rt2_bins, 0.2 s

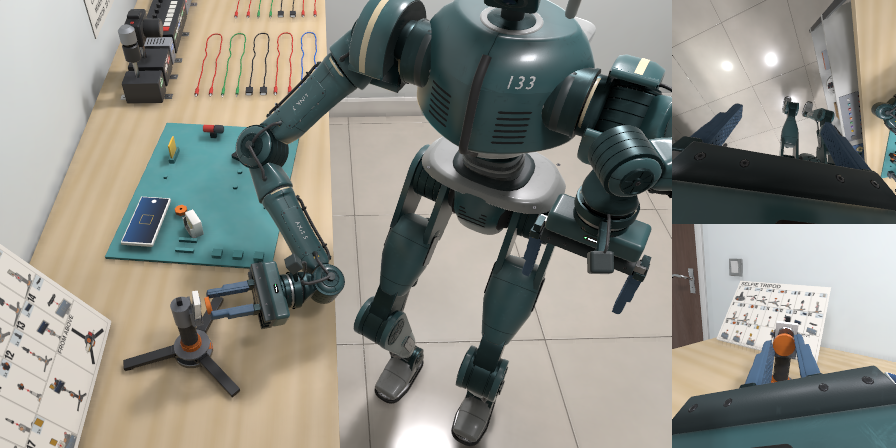R 534 -275 127, 78 -60 16, -62 -71 34, 29. L 387 253 372, 0 0 -100, 0 -100 0, 110. Base. Camera 1003 269 1025, -59 -37 -71, -53 85 0

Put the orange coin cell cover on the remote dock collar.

0 130 126 135 131 131 129 255 128 128 128 128 128 128 0 128 128 128
